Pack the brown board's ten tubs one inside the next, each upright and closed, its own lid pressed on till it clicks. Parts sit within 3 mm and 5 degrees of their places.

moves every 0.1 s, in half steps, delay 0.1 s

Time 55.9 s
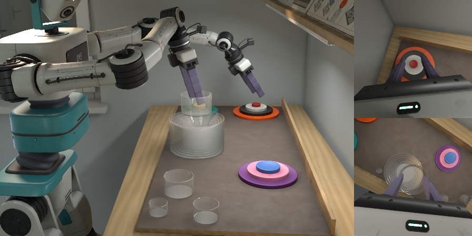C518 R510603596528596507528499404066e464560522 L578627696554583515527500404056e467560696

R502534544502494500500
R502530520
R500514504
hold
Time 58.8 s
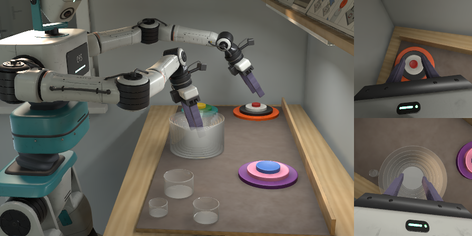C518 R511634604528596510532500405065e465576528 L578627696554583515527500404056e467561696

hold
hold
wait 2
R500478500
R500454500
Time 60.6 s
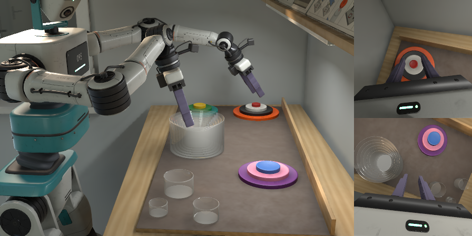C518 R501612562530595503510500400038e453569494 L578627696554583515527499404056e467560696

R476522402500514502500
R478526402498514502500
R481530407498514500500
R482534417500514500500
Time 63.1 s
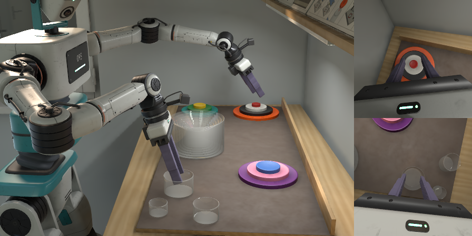C518 R493637527529596497491500400050e428580470 L578627696554583515527500404056e467560696

R509444535500494500500
R513438555500492500500
R515436567500490502500
R515436573500488500500
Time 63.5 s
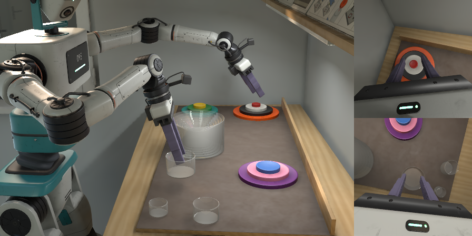C518 R495625536529596499495500400050e435577474 L578627696554583515527500404056e467560696

R516438577500488500500
R518438577500488500500
R518438577500488500500
R518442579500488500500e544460560
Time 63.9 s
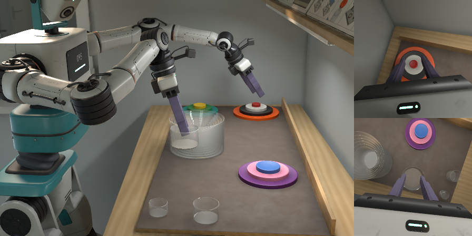C518 R499611553529596501505500400050e448570486 L578627696554583515527500404056e467560696

R518452585500486500500e536444561
R519466589502486500500e533450565
R519480593502486498500
R522492596502486498500
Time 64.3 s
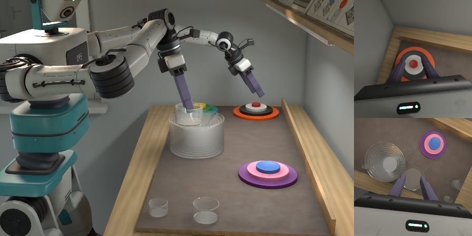C518 R503601572528596504515500401050e457560500 L578627696554583515527500404056e467560696

R522500596500484500500
R522504596500484500500
R521510592502486498500
R518516583502488498500
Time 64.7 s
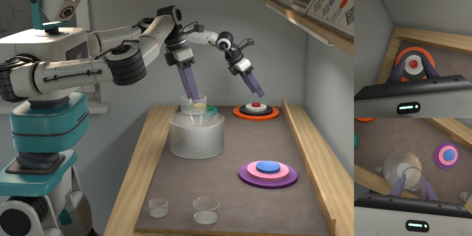C518 R508601593527596507526500404050e463557519 L578627696554583515527500404056e467560696

R512528557502490498500
R507534529
R503524510
R500508502
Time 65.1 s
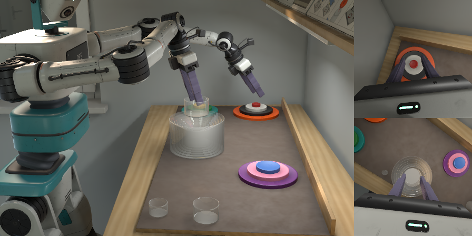C518 R510607604528596509532500405050e465559530 L578627696554583515527500404056e467560696

hold
hold
R500534500
R500568500
R502576500
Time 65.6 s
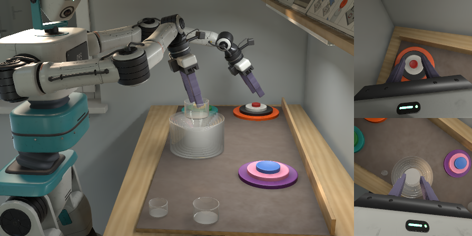C518 R510610604528596510532500405050e465561529 L577627696554583515527500404056e467560696

R500566500
R498556500
R500548500
R500538500
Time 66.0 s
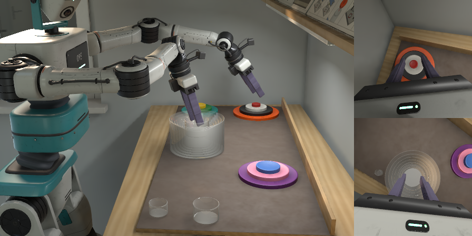C518 R510626604528596510532500405050e465569528 L578627696554583515527500404056e467560696

R500526500
hold
R500502500
hold
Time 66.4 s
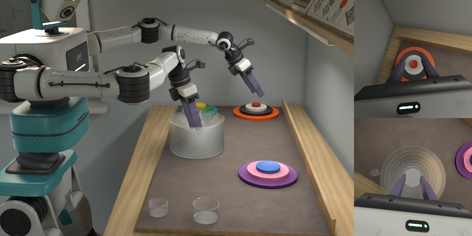C518 R510632604528596509532500405050e465572528 L578627696554583515527500404056e467560696

R500500500500500500490
R500500500500498500490
R500500500500500500490
hold
R500500500500500500510
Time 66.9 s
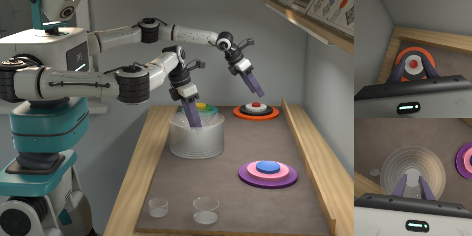C518 R510632604528596510532500405040e465572527 L578627696554583515527500404056e467560696

hold
hold
hold
R500500500500500500497
hold
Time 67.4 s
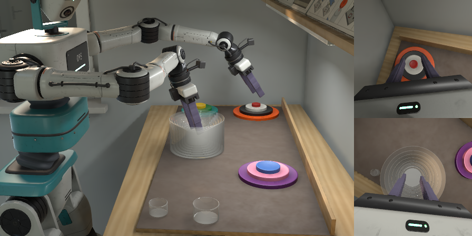C518 R510632604528596510532500405049e465572527 L578627696554583515527500404056e467560696

hold
hold
hold
hold
R500480500
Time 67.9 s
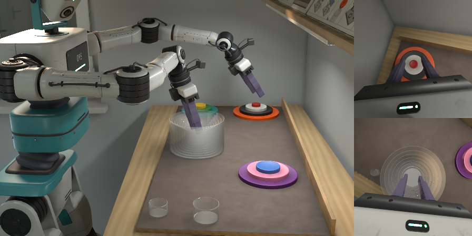C518 R510632604528596510532500405038e465572527 L578627696554583515527500404056e467560696

R500456500
R500432496
R501422486498502500500
R499436454498508500500e495472472
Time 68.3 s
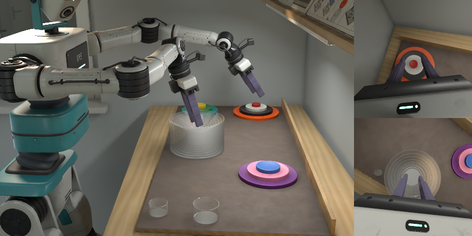C518 R510623604528595510532500405038e465567527 L578627696554583515527500404056e467560696

R500460422500512500481e490492441
R501478403500514502500
R500486400500516502500
R500488400500516500500
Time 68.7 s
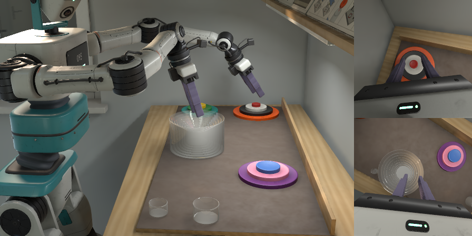C518 R510613589528596507524500403038e463564516 L578627696554583515527500404056e467560696

R498492400500516500500
R498498400498516500500
R500502398498516502500
R500506400500514502500
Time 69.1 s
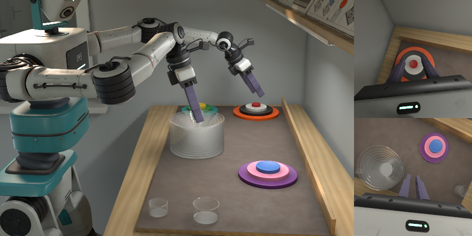C518 R510611567530595504512500401019e456564499 L578627696554583515527499404056e467560696

R500510400500514500500
R500512400498516500500
R500512400498516500500
R498514402500516500500
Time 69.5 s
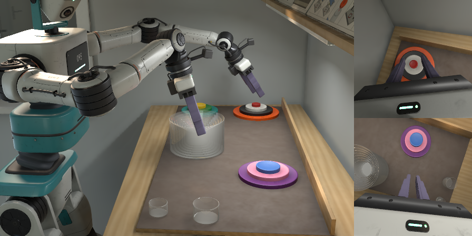C518 R510613544530596501501500400019e447566485 L578627696554583515527499404056e467560696

R498516402500516500500
R500518400498516500500
R500520400498516500500
R498520402500516502500
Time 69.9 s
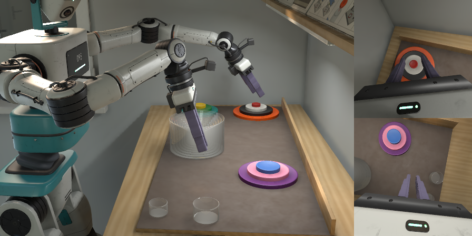C518 R510616522529596497489500401019e436569475 L578627696554583515527499404056e467560696

R499522404500514500500
R499526408500514500500
R500530416498514500500
R500536442
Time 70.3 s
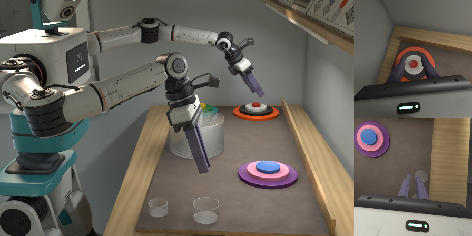C518 R509621500528596494477501403019e426571468 L578627696554583515527499404056e467560696

R499538470500504500500
R501524488
hold
hold
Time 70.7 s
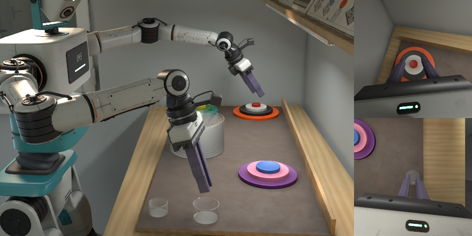C518 R510628492528596493473500404019e423573466 L578627696554583515527500404056e467560696

hold
R500524502
R500548504
R500554502
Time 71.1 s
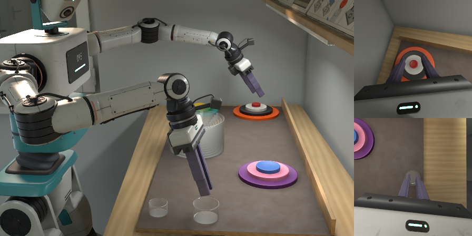C518 R510632492528596492473500404019e423574466 L577627696554583515527500404056e467560696

R500544500
R500534500
R500524500500500500514
R500512500
